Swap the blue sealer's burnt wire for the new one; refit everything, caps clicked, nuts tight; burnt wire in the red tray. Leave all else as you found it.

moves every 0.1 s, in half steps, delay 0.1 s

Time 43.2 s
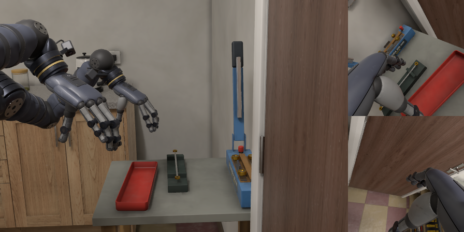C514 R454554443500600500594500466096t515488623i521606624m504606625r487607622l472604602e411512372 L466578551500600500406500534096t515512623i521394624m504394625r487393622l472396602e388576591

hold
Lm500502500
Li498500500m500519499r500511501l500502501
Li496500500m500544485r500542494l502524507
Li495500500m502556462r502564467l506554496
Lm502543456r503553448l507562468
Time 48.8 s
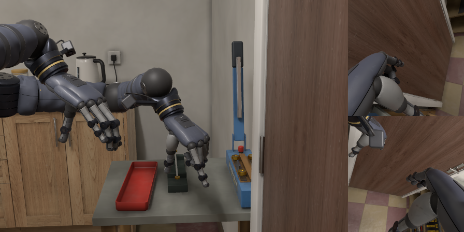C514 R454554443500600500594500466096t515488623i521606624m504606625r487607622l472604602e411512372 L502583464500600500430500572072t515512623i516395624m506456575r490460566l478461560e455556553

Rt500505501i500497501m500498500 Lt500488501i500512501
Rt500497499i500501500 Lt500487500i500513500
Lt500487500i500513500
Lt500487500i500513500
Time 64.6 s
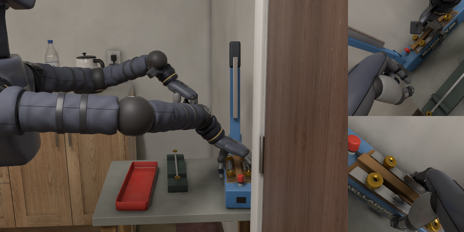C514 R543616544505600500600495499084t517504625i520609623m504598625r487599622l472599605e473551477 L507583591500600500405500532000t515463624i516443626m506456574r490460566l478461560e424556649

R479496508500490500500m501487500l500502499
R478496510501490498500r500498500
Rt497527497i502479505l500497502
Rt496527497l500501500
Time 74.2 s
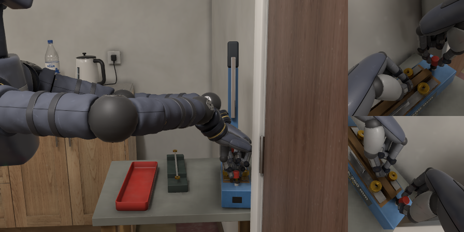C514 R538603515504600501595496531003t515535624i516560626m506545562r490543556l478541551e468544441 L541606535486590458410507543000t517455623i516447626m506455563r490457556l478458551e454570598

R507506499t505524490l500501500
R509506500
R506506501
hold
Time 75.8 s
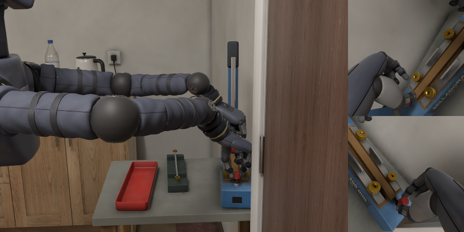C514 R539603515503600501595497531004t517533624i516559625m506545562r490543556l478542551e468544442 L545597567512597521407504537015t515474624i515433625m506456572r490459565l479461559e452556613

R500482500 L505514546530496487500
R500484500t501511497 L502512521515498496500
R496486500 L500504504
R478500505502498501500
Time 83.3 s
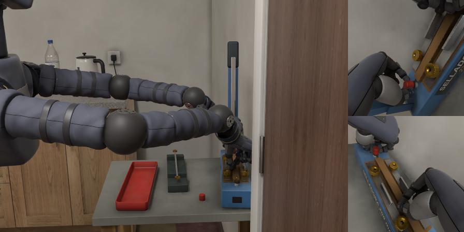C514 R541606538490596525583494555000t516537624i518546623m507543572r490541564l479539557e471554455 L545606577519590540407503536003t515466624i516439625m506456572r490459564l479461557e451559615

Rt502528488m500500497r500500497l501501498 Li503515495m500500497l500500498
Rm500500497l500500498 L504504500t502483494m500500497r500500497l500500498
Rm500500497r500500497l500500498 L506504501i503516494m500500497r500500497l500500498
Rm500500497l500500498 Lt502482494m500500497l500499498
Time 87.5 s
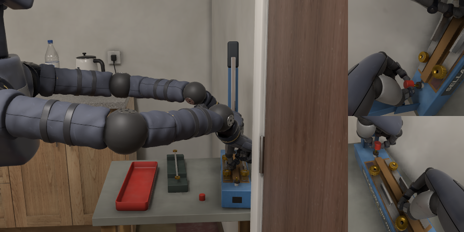C514 R541606538490596524583495555000t517537624i518547623m507545564r490542556l478541551e471554455 L546601576518590540407503536003t516465624i516439625m507455563r490457556l478458551e451557616

R485444475495506497500t499488501m500500506 L497458501t501487496
R466438454489512495500m500500502r500500502 L490450502t500488496i502512496
R454440437486514496500m500500502r500500502l500500502 L455464512t500489496i502511496e483480541
R449446430484516497500m500500502r500500502 L419484527
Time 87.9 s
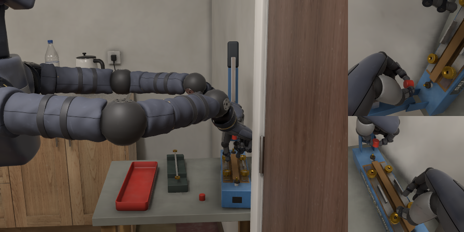C514 R538595533493598521586496551013t515527624i515567625m507544572r490541563l479539559e470546448 L545593577518590540407503536003t516464624i515438625m507455563r490457556l478458551e451553617

R447450429484516497500r500500502 L409508555500500500500i501511497
R448450432484516497500r500500502 L415526575t500490497
R451452433483516499500 L426540585i502511497
R456456438483514499500 L441552581499502502500i502512496
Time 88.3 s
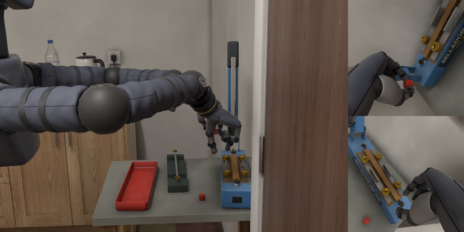C514 R528585518497599512591498542015t515526624i515568625m507543574r490541565l479539560e463536433 L530592585519590540407504536003t516464624i515437625m507455563r490457556l478458551e440554635

R465466451487510499500 L464578554e449524543
R477476465492508498500 L485602524e477534511
R490488480 L497598505i501510497e493538497
L500578500
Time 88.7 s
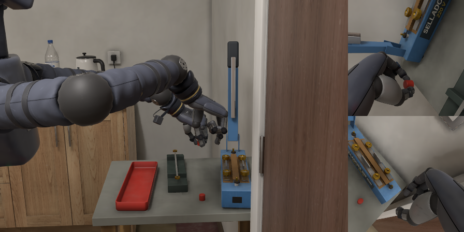C514 R519576505501600501595499532015t515526624i515568625m507543574r490541566l479539560e458530425 L519609599519590539407504537003t516465624i515438625m507455563r490457556l478458551e429560645

L501554498
L500534500
L497516501
hold
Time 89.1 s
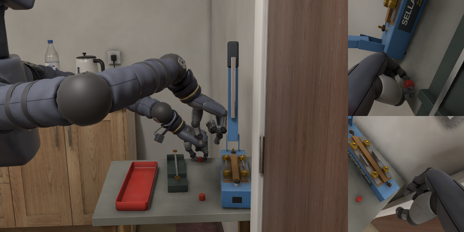C514 R519575505500600501595499532015t515526624i515568625m507543574r490541566l479539560e458530424 L519622599519590539407503537003t515465624i515438625m507455563r490457556l478458551e429566643

hold
hold
hold
hold
Lt501495499i501505499
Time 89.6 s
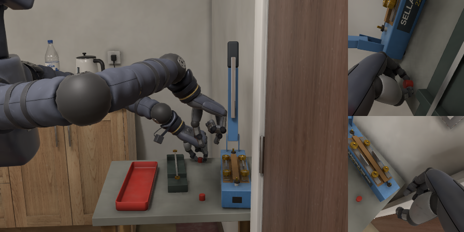C514 R519575504500600501595499532015t515526624i515568625m507543574r490541566l479539560e458530425 L519623599519590539407504537003t514464624i515437625m507455563r490457556l478458551e428566643

Lt500501500i500501500
Lt500502500i500499500
Lt500503500i500498500
Lt500504500i500496500
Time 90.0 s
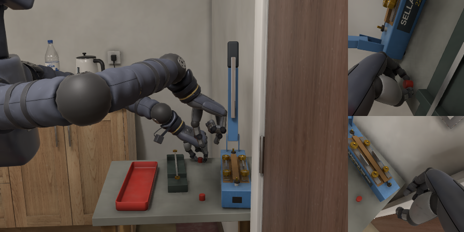C514 R519575505500600501595500532015t515526624i515568625m507543574r490541566l479539560e458530425 L519623599519590539407504537005t513465624i515436626m507455563r490457556l478458551e428566643

Lt501508501i500494500m500500502r500501502l500501501
Lt502510501i500493500m500499504r500500504l500500503
Lt502511501i500493500m500501506r500501504l500501503
Lt503511501m500500506r500503504l501502506
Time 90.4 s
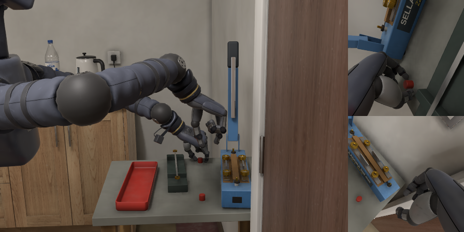C514 R519575505500600501595500532015t515526624i515568625m507543574r490541566l479539560e458530425 L519623599519590539407504537012t513470624i515430625m507454565r490458559l478459553e428566643

L499504502i500502500m500500505r500503504
L499492502t504508501m500501505r500502504l500500503
L499470502t504507501i500504500r500500502l500500502
L502440496t502502501m499501503r500500502
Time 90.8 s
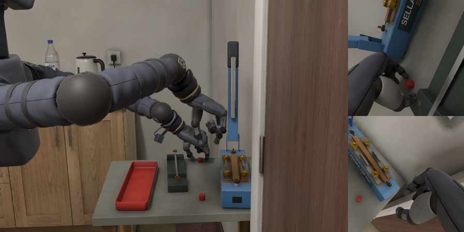C514 R519576505500600501595500532015t515526624i515568625m507543574r490541566l479539560e458530425 L519621599519590539407503537021t516479624i515430625m507456572r490461564l478460558e428566643

L503414488t499496500
L514416465494500504500t499494500r500499502l501500501e526462488
L531440433488502508500e549470461
L541464411486504511500t499497500
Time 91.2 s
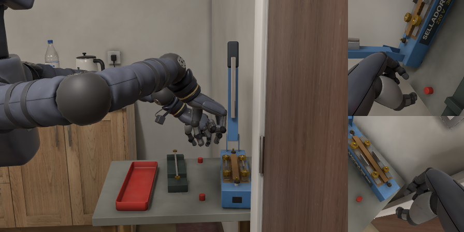C514 R519575505500600501595499532015t515526624i515568625m507543574r490541566l479539560e458530425 L521605594518592536407503537017t516477625i515431625m506456574r490460566l479461559e431559643

L545478404484504510500
L551484405482504509500
L558484412479504512500
L566486429476504513500
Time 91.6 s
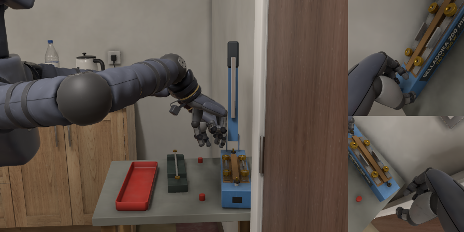C514 R519576505500600501595500532015t515526624i515568625m507543574r490541566l479539560e458530425 L532600572510597524408500540015t515475625i515431625m506456574r490460566l479460560e444557628

L573492457476504513500
L574498477478504514500
L565504488482504511500
L547508493486504507500
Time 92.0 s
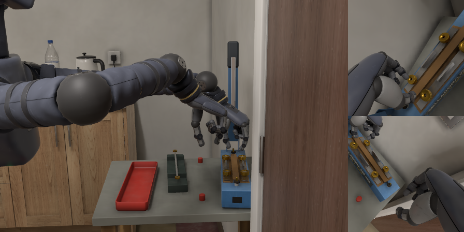C514 R519576505500600501595500532015t515526624i515568625m507543574r490541566l479539560e458530425 L547599562499600507410496543015t515474625i515431625m506456574r490460566l479460560e454556609

L525506498
L506502501498500499500
hold
hold
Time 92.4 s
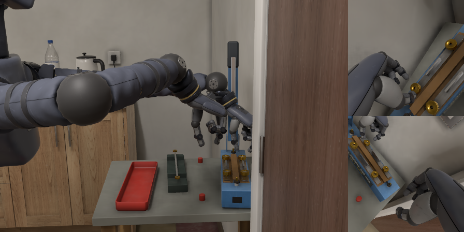C514 R519575505500600501595500532015t515526624i515568625m507543574r490541566l479539560e458530425 L551600561497600502411496544015t515474625i515431625m506456574r490460566l479460560e457555598

hold
hold
L500498500
L497496501
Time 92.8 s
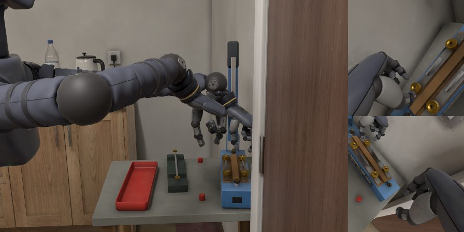C514 R519576505500600501595500532015t515526624i515568625m507543574r490541566l479539560e458530425 L551600561497600502410497544015t515474625i515431625m506456574r490460566l479460560e457555599

hold
hold
hold
L498516499
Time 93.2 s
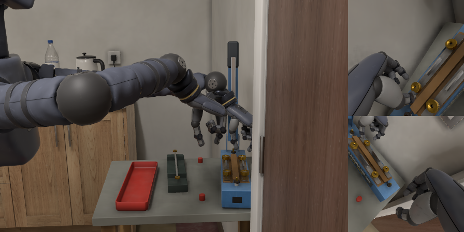C514 R519575505500600501595500532015t515526624i515568625m507543574r490541566l479539560e458530425 L551600562497600502410497544015t515474625i515431625m506456574r490460566l479460560e457555599

L496530498
L498532499
L499524502
L498512499
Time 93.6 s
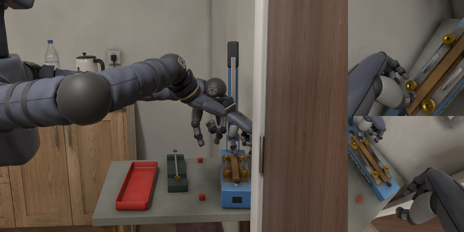C514 R519575505500600501595500532015t515526624i515568625m507543574r490541566l479539560e458530425 L551605561497600502410496544015t515474625i515431625m506456574r490460566l479460560e456557599

hold
L500502500
hold
Lt501495500i500504500
Lt501494500i500505500
hold
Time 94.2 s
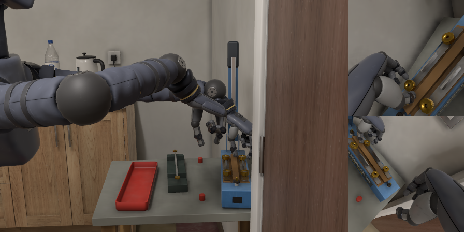C514 R519575505500600501595500532015t515526624i515568625m507543574r490541566l479539560e458530425 L550606561497600502410496544015t515474625i515432625m506456574r490460566l479460560e456558599

Lt500495499i500505500
Lt500496499i500503499
Lt501488496i501511496m500500498r500500498l500500498
Lt502480493i503518493m500500497r500500497
Lt502477492i503521492l500500497
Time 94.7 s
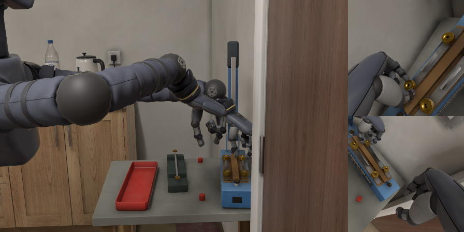C514 R519575505500600501595500532015t515526624i515568625m507543574r490541566l479539560e458530425 L550606561497600502410496544008t515470624i515436625m506456574r490460566l479460559e456558599

L501502498m500500497r500500497
Lm500500497r500500497l501499498
L500502500500494500500m500500497l501499498
L500502500500468500500m500500497r500500497l501499498
L500502500500440500500
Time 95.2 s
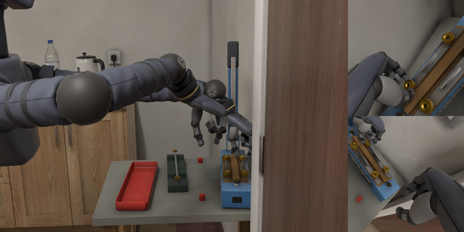C514 R519575505500600501595500532015t515526624i515568625m507543574r490541566l479539560e458530425 L550606561497600502410496543007t514468624i515437625m506456569r490460561l479460556e456558599

L502502501500422500500t505478492m500500497r500499497l500500498
L502502501500412500500
L499502502501408498500m500500497r500499497l500500498
L500502500501408498500
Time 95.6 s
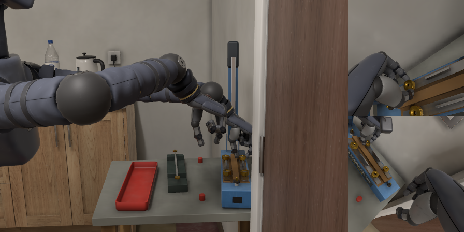C514 R519575505500600501595500532015t515526624i515568625m507543574r490541566l479539560e458530425 L551606561496600499401496489007t514468624i515437625m506456566r490459558l479459553e457557597

L500502500500432500500m500499498r500499498l500499498
L500500500502470501500
hold
L499502502500500500500m500500499r499498500
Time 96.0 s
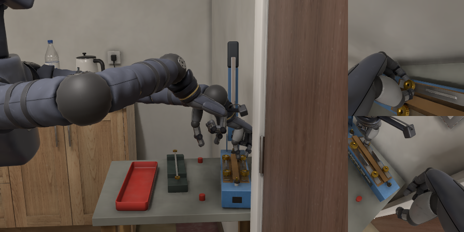C514 R519576504500600501595500532015t515526624i515568625m507543574r490541566l479539560e458530425 L551606561497600498417497445007t514468624i515437625m506455564r490458556l478459551e458555585

hold
Lt504480493i503519493
Lt501490497i501509497r500501500
Lt499500500i500499500m500500501
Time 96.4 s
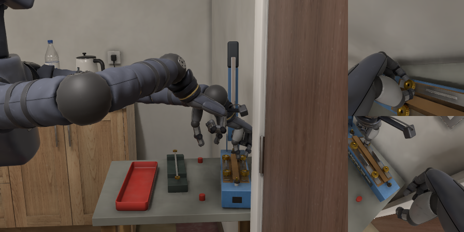C514 R519575505500600501595500532015t515526624i515568625m507543574r490541566l479539560e458530425 L551606561497600498417497445007t515468624i515437625m506455563r490457556l478458551e458555585

Lt500502500i500498500
L500500500t500503500i500497500
Lt500503500
Li500498500
Lt500502500i500501500
Lt500502500i500501500
L497488503502508496500e497496530
L492470507503522488500e495492573
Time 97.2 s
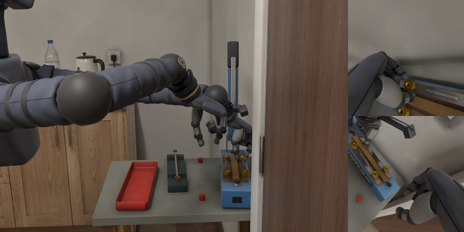C514 R519575505500600501595500532015t515526624i515568625m507543574r490541566l479539560e458530425 L551606561497600498417496445013t514472624i515434625m506455564r490458556l478458551e458555585

L485468513505540480500t500502500m500500501r500500501l500500501
L478484519505554474500i500499500m500499503r500500502l500501504
L475498521505562469500t501501500m500501507r500502506l500501503
L474502519505562469500i500498500m500501504r500501504l501502505
